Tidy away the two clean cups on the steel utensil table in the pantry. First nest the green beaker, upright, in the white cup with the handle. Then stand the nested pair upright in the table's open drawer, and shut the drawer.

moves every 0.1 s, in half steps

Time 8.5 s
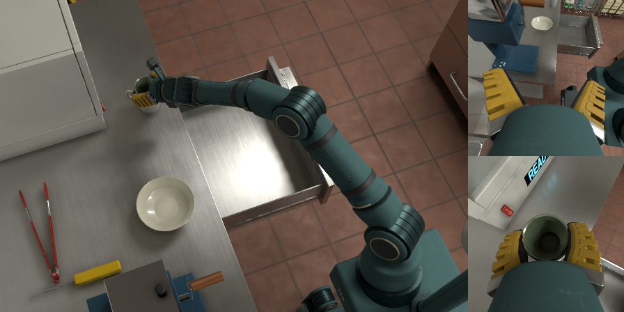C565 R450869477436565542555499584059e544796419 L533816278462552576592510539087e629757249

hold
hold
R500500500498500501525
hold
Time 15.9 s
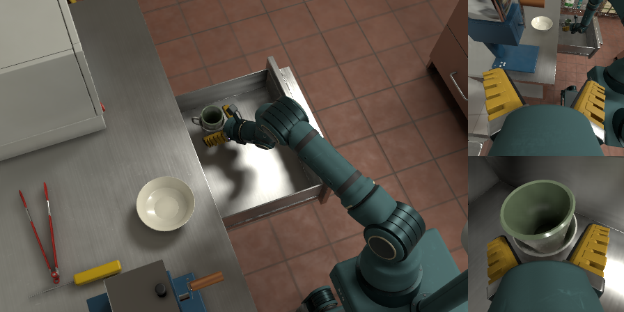C565 R497925479422547541547500588087e540823429 L533816278462552576592510539087e629757249

R540438479499500496500
R531418484496500493500
R528406490495498491496
R531404497494498490500
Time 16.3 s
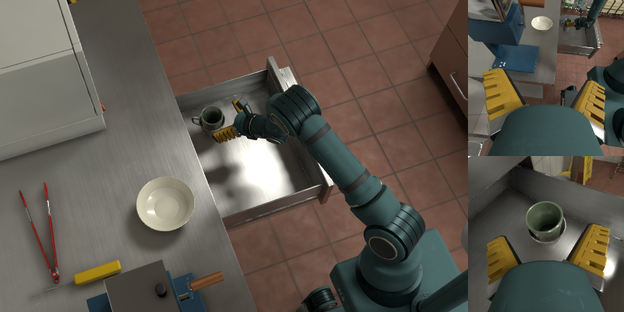C565 R505909476424551540547500588087e545805426 L533816278462552576592510539087e629757249

R549416506494498490485
R573438512495500491500
R592460516496500493485
R601476517496498493500
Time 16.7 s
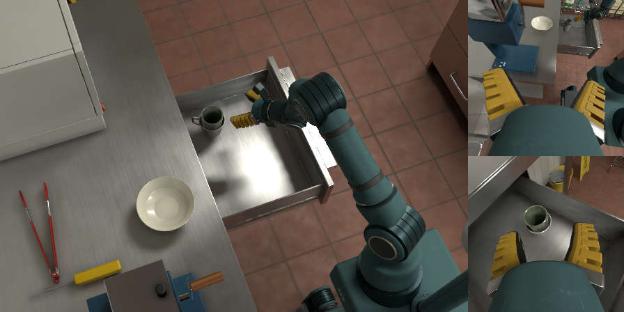C565 R520894478427557538546500589062e557789424 L533816278462552576592510539087e629757249

R605486519496498495485
R604490517497498497500
R605490519498500494485
R602490518
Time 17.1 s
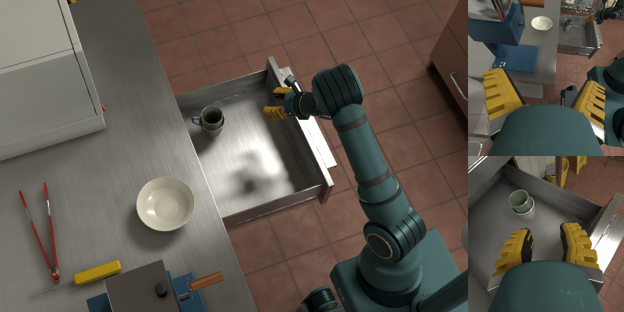C565 R542891481429561537546500589037e565786428 L533816278462552576592510539087e629757249

R606492517497498497484
R605492519496498495500
R602496518498498494485
R604502517498500494500
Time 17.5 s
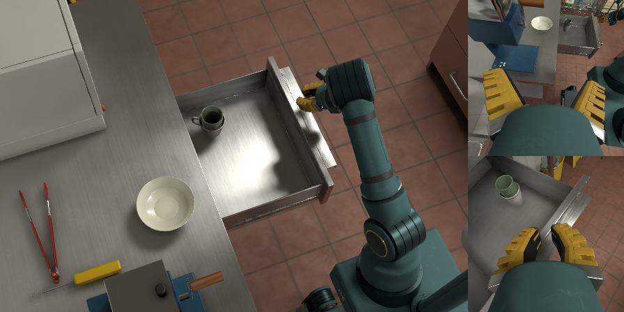C565 R566890485431564535545500589011e573787432 L533816278462552576592510539087e629757249

R593524513498500494489
R572554510496498493500
R541576505496498493500
R509580498498500494500
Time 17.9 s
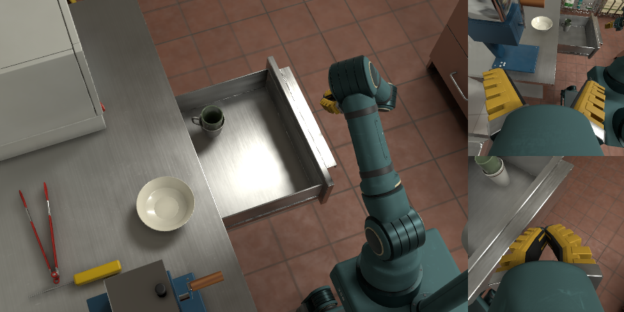C565 R581900487434568532544500590000e575797441 L533816278462552576592510539087e629757249

R493568495498500494500
R492544496
R496524498
hold
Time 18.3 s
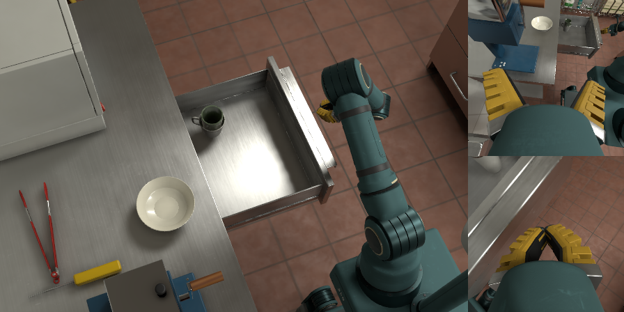C565 R580911486435570532544500590000e574806445 L533816278462552576592510539087e629757249

hold
hold
R492500496
R482500494
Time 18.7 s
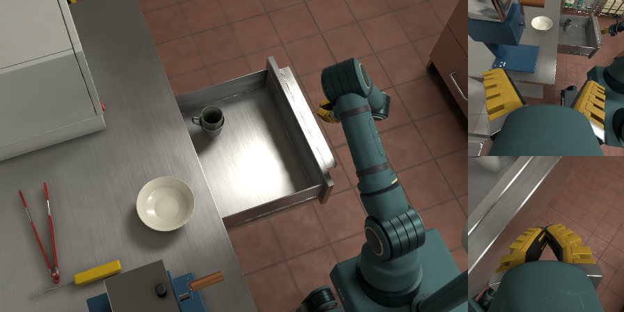C565 R580911486436570532544500590000e573806445 L533816278462552576592510539087e629757249

R474500491
R468500487
R463500484
R450500482498496501500
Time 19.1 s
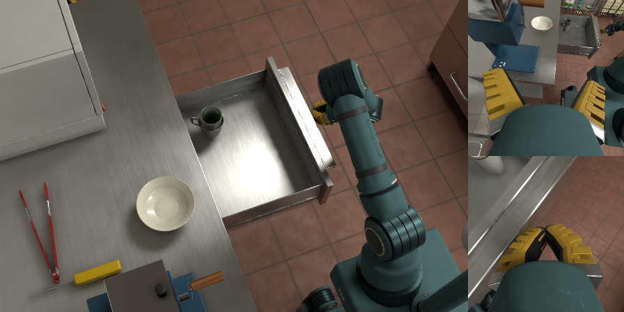C565 R574911484436570532544499590000e571804443 L534816278462552576592510539087e629757249

R430500473498494501500
R415500467500494500500
R407500464500492500500
R402500462498492501500
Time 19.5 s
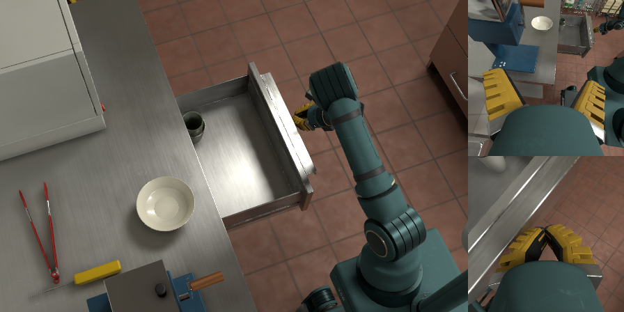C565 R558911478435570529541499591000e564800438 L533816278462552576592510539087e629757249

R401500461498492501500
R403500459501492502500
R403500459501492502500
R403500459498492501500
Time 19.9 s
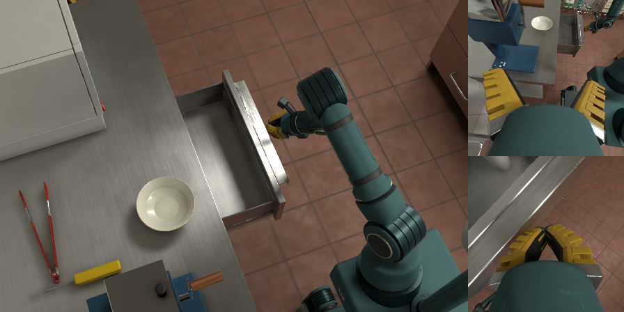C565 R538911471434570527536499593000e557797431 L533816278462552576592510539087e629757249

R401500458498492501500
R401500458500492500500
R401500458500492500500
R404500458498492501500
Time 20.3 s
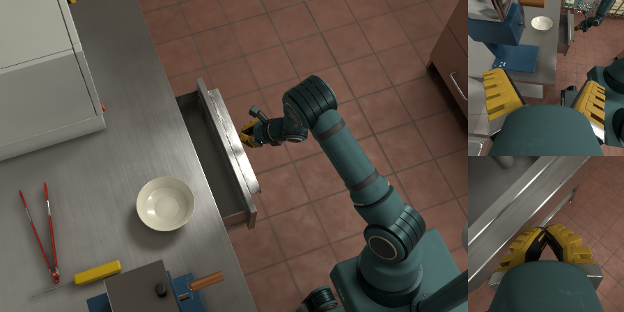C565 R518911463433570523532499595000e550796425 L533816278462552576592510539087e629757249

R410500461498492501500
R419500463498492501500
R436500471
R451500476501496502500
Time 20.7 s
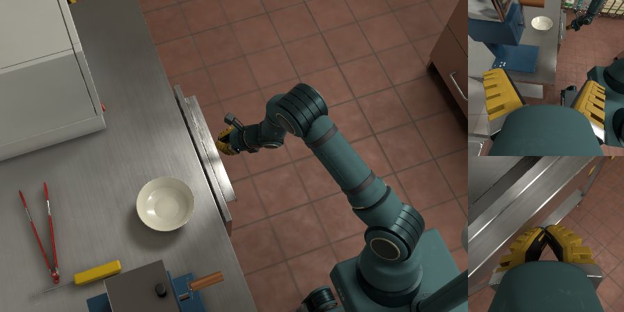C565 R502911457432570520528500596000e545797420 L533816278462552576592510539087e629757249

R466498484
R477498488
R481500490
R484500493
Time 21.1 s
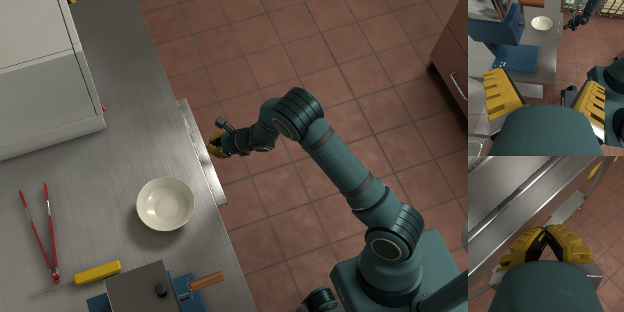C565 R496911454431570520527500596000e543797418 L533816278462552576592510539087e629757249

R492500496
hold
hold
hold
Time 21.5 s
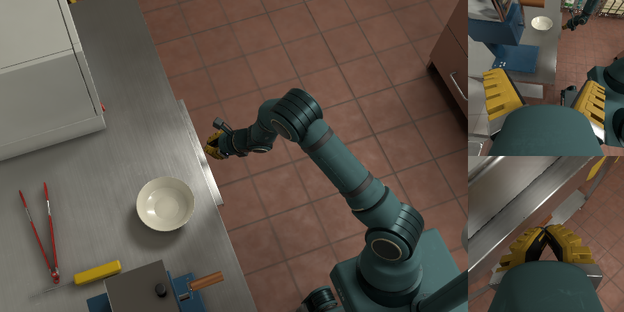C565 R495911454431570520527500596000e543797418 L533816278462552576592510539087e629757249

R511494501
R525486502500500500515
R547472502
R565464503500498500540
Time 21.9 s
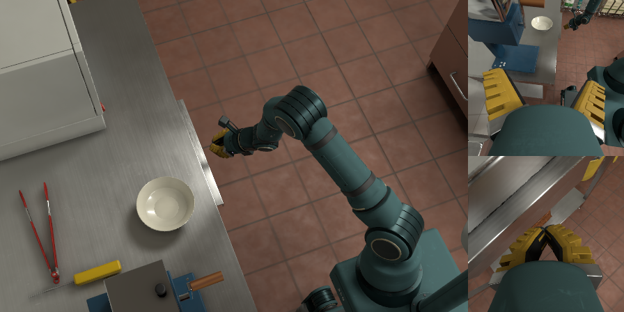C565 R500907454431570520527500596001e546794418 L533816278462552576592510539087e629757249

R575460502500500500540
R572460502500500500540
R555470500499500498540
R535482502497500500528
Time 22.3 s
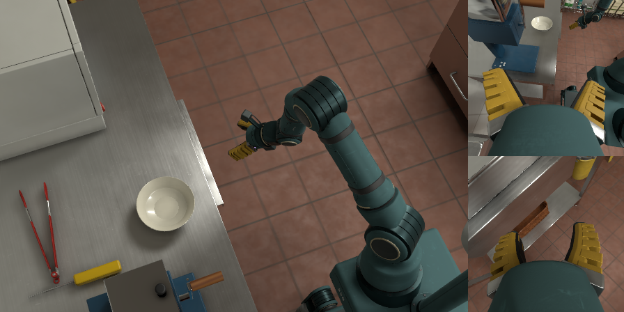C565 R515899454431570520527499596080e555785419 L533816278462552576592510539087e629757249

R514492501
hold
hold
hold
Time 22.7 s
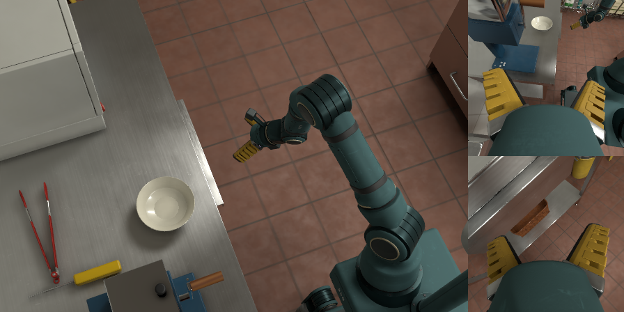C565 R517898454431570519527500596087e556784419 L533816278462552576592510539087e629757249

hold
hold
R500500500
hold
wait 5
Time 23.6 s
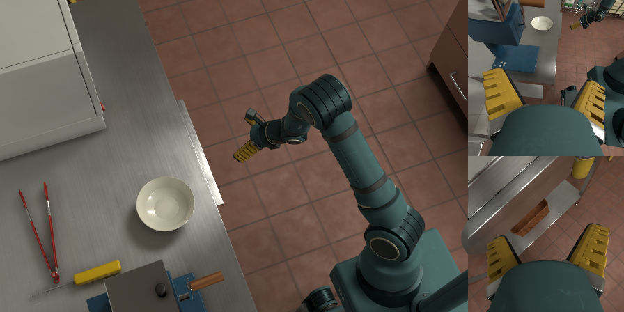C565 R517898454431570519527500596087e556784419 L533816278462552576592510539087e629757249

hold
hold
hold
hold
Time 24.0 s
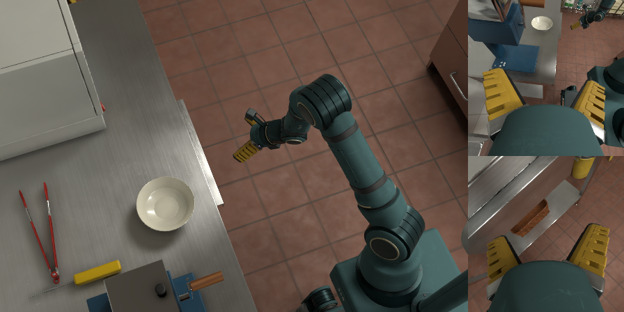C565 R517898454431570519527500596087e556784419 L533816278462552576592510539087e629757249

done
